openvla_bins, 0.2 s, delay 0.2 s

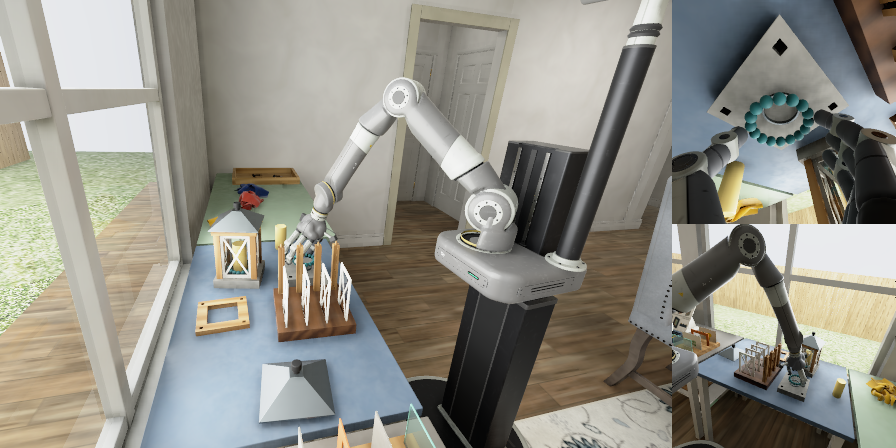R -132 118 1269, -38 82 43, -53 19 -83, 106, tips 0 -61 174, 30 48 178, 0 68 178, -30 68 178. Base. Camera 665, 6 -93 -36

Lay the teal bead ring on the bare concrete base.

128 134 130 128 128 129 173 128 128 128 128 128 128 128 128 128 128 128 128 128 128 128
